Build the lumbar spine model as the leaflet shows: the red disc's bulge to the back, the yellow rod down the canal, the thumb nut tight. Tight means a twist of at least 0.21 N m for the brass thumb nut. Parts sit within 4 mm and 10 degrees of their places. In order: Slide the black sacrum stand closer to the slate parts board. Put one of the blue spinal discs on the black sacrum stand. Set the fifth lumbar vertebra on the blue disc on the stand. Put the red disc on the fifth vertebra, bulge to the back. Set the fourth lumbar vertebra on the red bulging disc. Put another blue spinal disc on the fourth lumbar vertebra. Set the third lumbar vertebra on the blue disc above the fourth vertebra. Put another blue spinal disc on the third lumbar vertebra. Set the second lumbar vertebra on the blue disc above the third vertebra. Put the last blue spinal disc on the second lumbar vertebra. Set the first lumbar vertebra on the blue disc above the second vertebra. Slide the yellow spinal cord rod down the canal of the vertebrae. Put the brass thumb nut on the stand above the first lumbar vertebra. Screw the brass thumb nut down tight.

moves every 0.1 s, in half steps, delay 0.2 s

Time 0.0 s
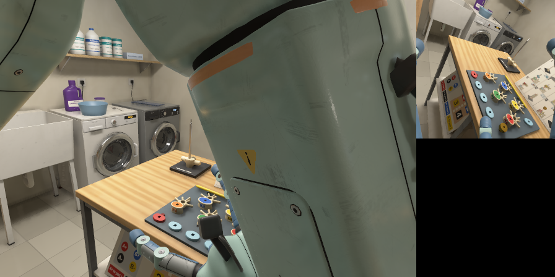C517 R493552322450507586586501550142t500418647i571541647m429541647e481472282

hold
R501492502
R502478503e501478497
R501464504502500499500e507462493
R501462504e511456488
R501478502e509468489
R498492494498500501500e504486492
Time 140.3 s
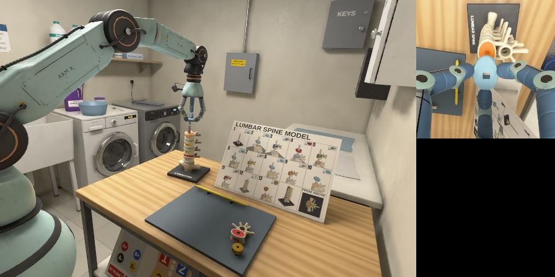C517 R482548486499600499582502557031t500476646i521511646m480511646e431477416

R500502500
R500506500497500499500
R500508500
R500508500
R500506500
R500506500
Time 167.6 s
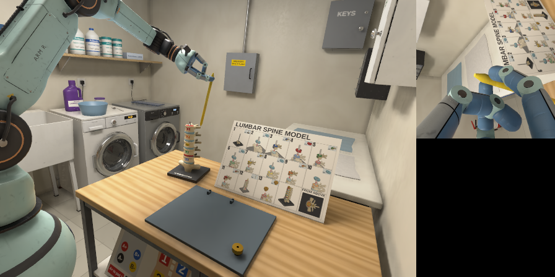C517 R498502480590542490458591508018t500528600i511506649m490506648e410458406

R443490552496496483500
R461494535
R480500516
hold
hold
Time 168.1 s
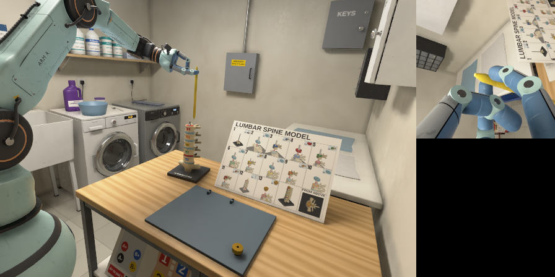C517 R482498494595529491472596504019t500528600i511506649m490506648e404463415

hold
R498508501496500498500
R495514503492500496500
R495518506491500497500
R495516503492500498500
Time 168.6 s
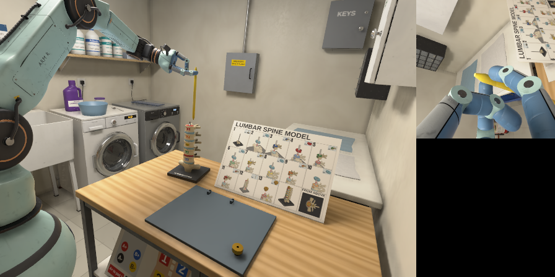C517 R482499494596527491473596502019t500528600i511506649m490506648e403464416

R497510502494500499500
hold
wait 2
R502502499
R502508499
R502510499
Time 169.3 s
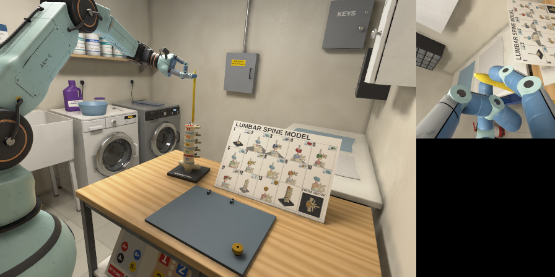C517 R481502495596526489474596497019t500528600i511506649m490506648e403466418

R502512499
R502512499
R500512500
R500510500
R500510500
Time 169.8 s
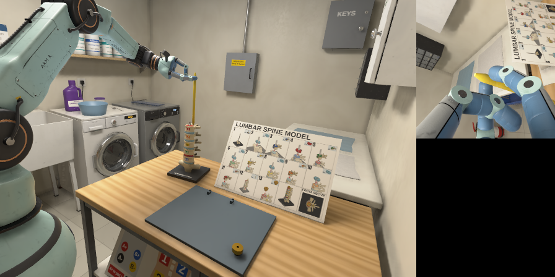C517 R482505494596525489474597497019t500528600i511506649m490506648e403466418

R500510500
R500510500
R500512500
R500512500
R500508500
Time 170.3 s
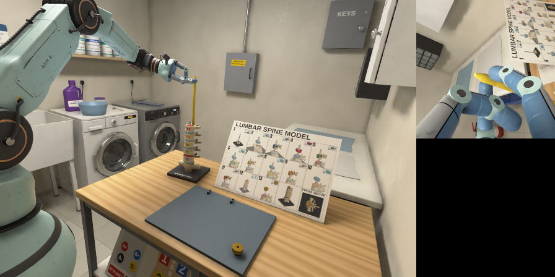C517 R482508495596526490474597497019t500528600i511506649m490506648e403467419

R499504498
hold
R500500500
hold
R500510500
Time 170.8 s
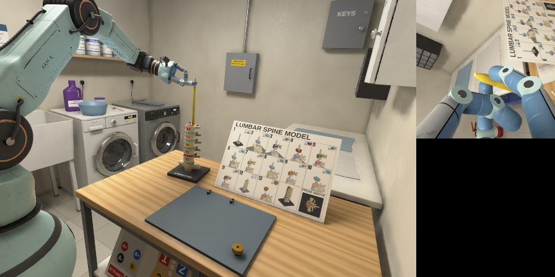C517 R481510494596526490474597497019t500528600i511506649m490506648e403467419

R500526500
R500540500
R500550500
R500556500
R500556500
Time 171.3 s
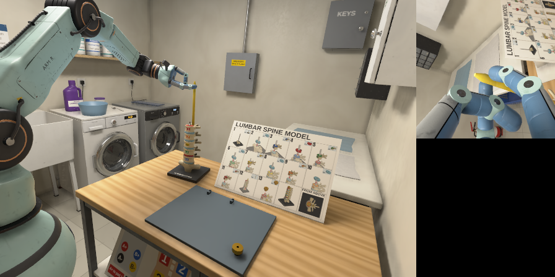C517 R482514494596526489474597497019t500528600i511506649m490506648e404469420

R500558500
R500558500
R500558500
R500556500
R500554500
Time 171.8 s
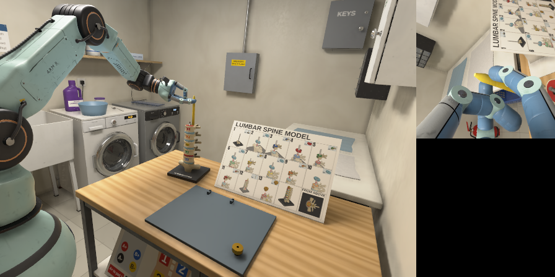C517 R482530494596525490474597497019t500528600i511506649m490506648e405474425

R500552500
R500544500
R500532500
R500518500
hold
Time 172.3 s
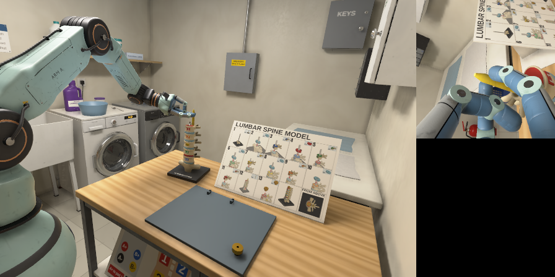C517 R482544494596525489474597497019t500528600i511506649m490506648e406480430

hold
R500500500
hold
Rt500500499i503502500m494503500
Ri504503500m493504500
Ri505503500m493504499
Rt500500501i503501500
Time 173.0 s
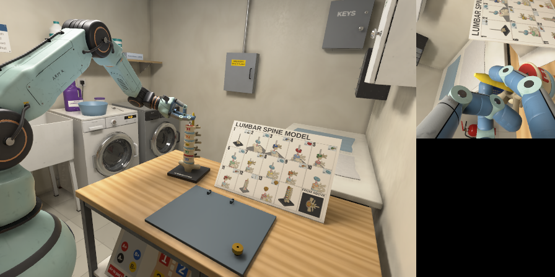C517 R482547494596526490474596497020t500528600i512507649m489506648e406481430

Rt500500502i501500499m500500499
Ri499499498
Rt500501502
hold
hold
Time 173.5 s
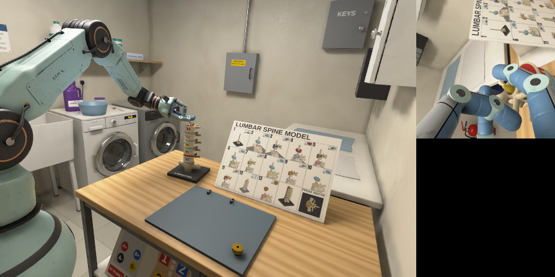C517 R482547494596526490474596497027t500528601i515509648m484509647e406481430

Ri501500499
hold
hold
hold
R505492489502502503500
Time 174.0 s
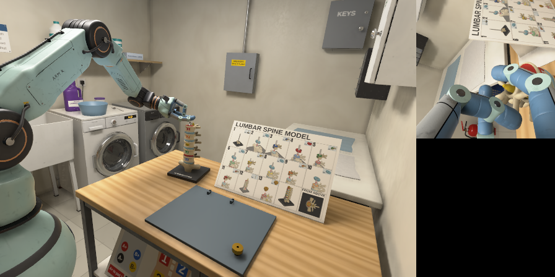C517 R482547494596526490474596497027t500529602i515508647m484509647e406481430

R513482474503504508500
R523476450503508515500
R533476428505510521500
R538486415507512527500
R540500407508514529500
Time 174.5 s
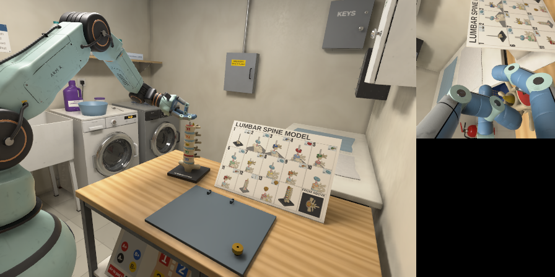C517 R484544489594531487468595499027t500529602i515508646m484509647e407475426

R537516406508514529500
R535526407511512529500
R534532408509512528500
R532534410508512529500
R532538410511514529500
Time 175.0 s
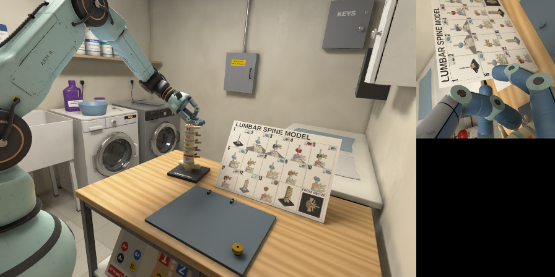C517 R494546464581555481446584511027t500529602i515508646m484509647e413462410

R532540410511514529500
R531542411509512528500
R528542410511512526500
R528542410511512526500
R529542412511512526500
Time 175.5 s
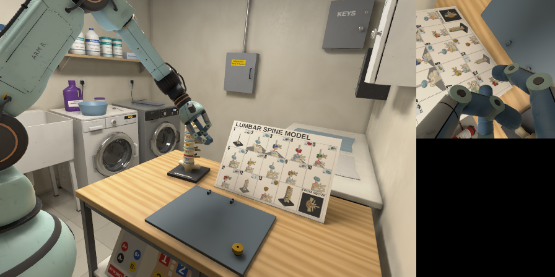C517 R503557440562575479429566525027t500529602i515508646m484509647e420457398

R528544410511512526500
R528544410511512526500
R527544413512512524500
R529544412512512524500
R529544409513512525500
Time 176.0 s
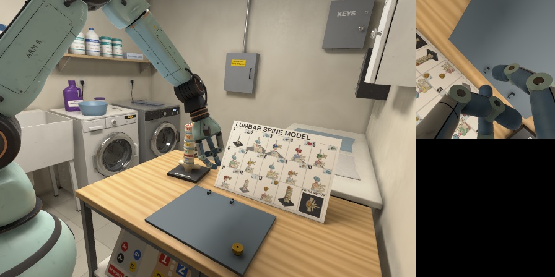C517 R510569415539590482419543539027t500529602i515508646m484509647e429456388

R528544410514512524500
R527544413513512523500
R528546410513512523500
R528544410512512521500
R527542416513512518500
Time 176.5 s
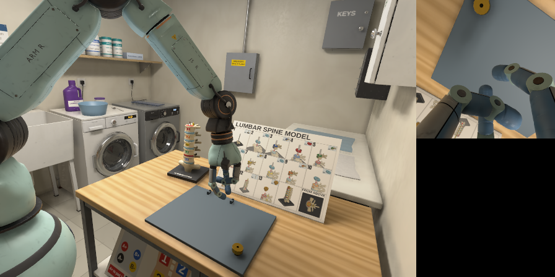C517 R517582391517598490417519553027t500529602i515508646m484509647e443462378

R519532436509508513500
R512522458506504508500
R507510478503502505500
hold
hold
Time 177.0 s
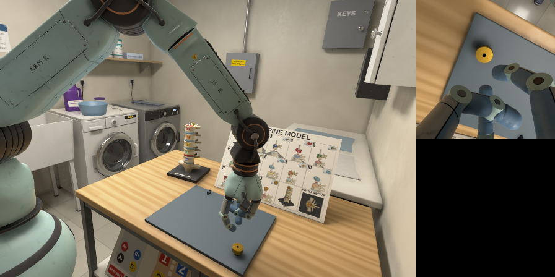C517 R522592371501600500421501561027t500529603i515508646m484509647e456470368

hold
R500516500t500470535i506504500m494503499
R501534502t500447542i511507500m489506499
R501546502t500454532
R501544502499502498500t500471512
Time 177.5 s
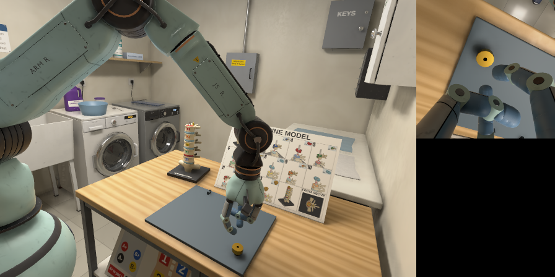C517 R522594371500600500421500561021t500515624i518510646m482510646e459473367

R500538500t500485504
R500530500500500500500
R500526500t500496501
R500524500
R500514500
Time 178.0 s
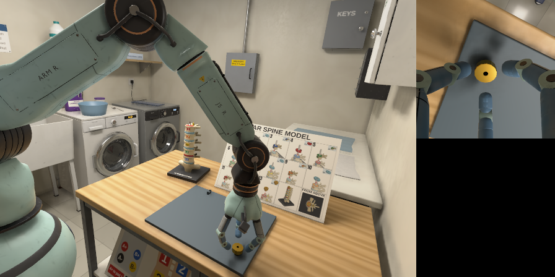C517 R522604371500600500421500562044t500471646i526515646m474515646e462477368

hold
hold
Rt500506500i495497500m504498500
Rt500512500i490494500m510495500
Rt500512500i490494500m510495500
Rt500505500i496497500m508495500
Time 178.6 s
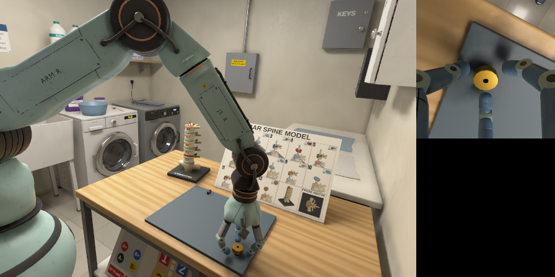C517 R522607371500600500421500561042t500472647i525515646m474515646e464479368

Rt500499500i499500500m501499500
Rt500504498i495497497m503498498
Rt500508496i491495495m507496496
Rt500507497i493496496m506497497
Ri492495497m507496497
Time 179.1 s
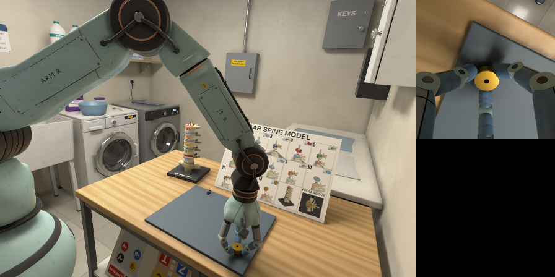C517 R522607371500600500421500561025t500480647i518510647m482511646e464479368

Rt500506498
R501498502
R499484503500496500500
R496468508498492501500
R491450526498484501500
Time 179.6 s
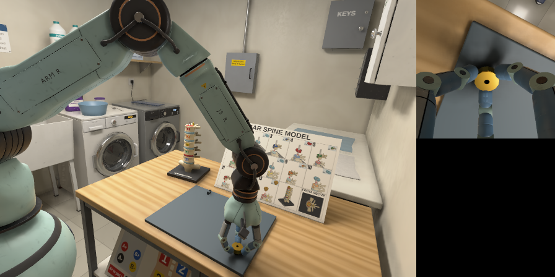C517 R522607371500600500421500561024t500481646i518511647m482510646e464479368

R486436546498478501500t500507497i492494496m508496496
R478434566498474501500t500508497i491493495m509496496
R473442580498472504500i489493494m510495495
R472448585498470504500t500509496
R473452587499472503500
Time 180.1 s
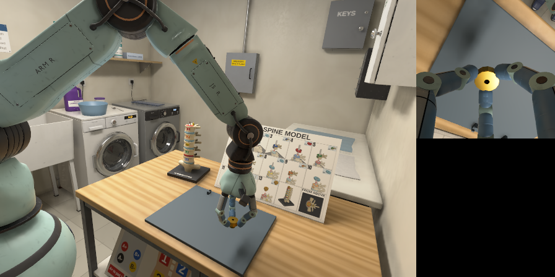C517 R519592383500600498411500546024t500481646i518510646m482510646e456471373

R471452588501472502500i489493495
R469450589501470502500
R469452589501470504500
R471452588501472504500
R469454589501472502500
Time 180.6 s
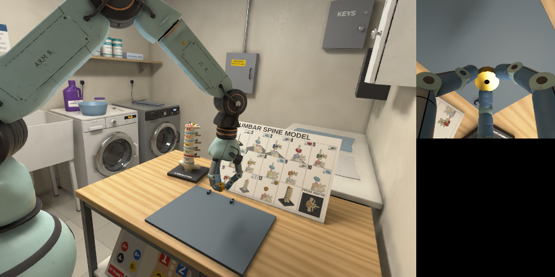C517 R511579406499600497402499520023t500482646i518510646m482510646e446465382

R468452588501470502500
R467452589501470502500
R468454588501472502500
R468456588504472502500
R467456589504472502500
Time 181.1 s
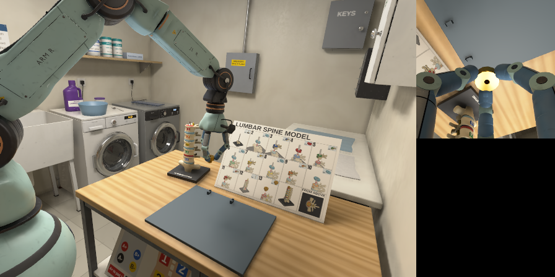C517 R502566431498600496400498492023t500482646i518510646m482510646e438463391

R467458586503472501500
R467458589503470501500
R466458587503470501500
R465458590503470501500
R465458590502470499500
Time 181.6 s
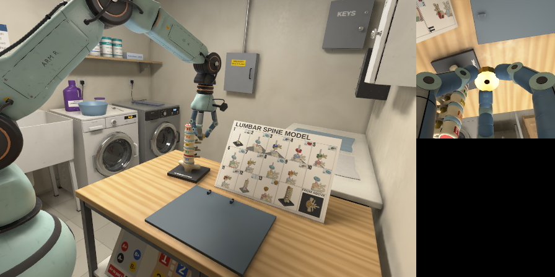C517 R493554455498600498406498465023t500482646i518510646m482510646e433464399

R464460588502472499500
R466460587504472499500m510496496
R468462583504472499500
R474470564502480499500
R484482543502488499500
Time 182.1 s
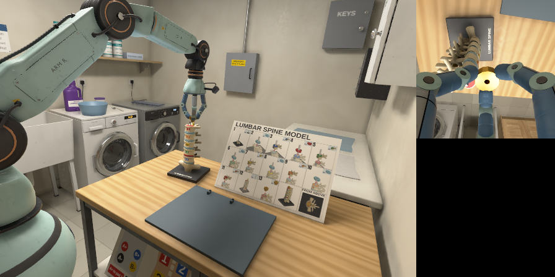C517 R483543479500600499419499441024t500482646i518510647m483511646e430470410

R493490522
R498498504501498502500
hold
hold
R501512502
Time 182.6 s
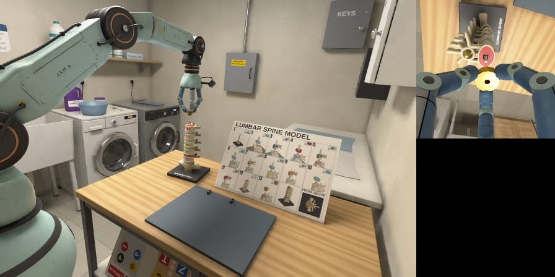C517 R480539487500600500424500434024t500482646i518510647m483511646e430475416

R501524502
R503528501
R503524501
R501516502
hold
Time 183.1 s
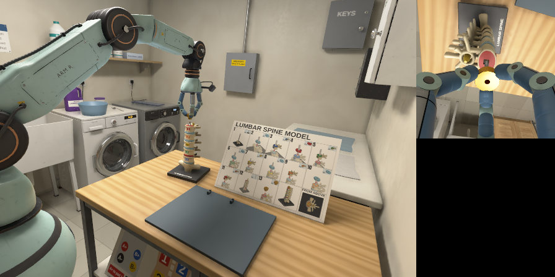C517 R481544487500600500424500435024t500482646i518510647m483511646e430476416

hold
hold
R501500497
R501504497
R500506500
R500508500
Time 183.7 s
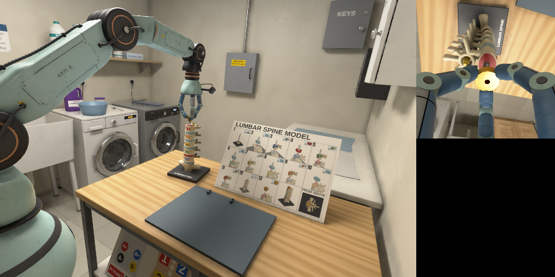C517 R481546487500600500424500435024t500482646i518510647m483511646e430476416

R500508500
R500508500
R500508500
R500508500t500508497i488492494
R500508500
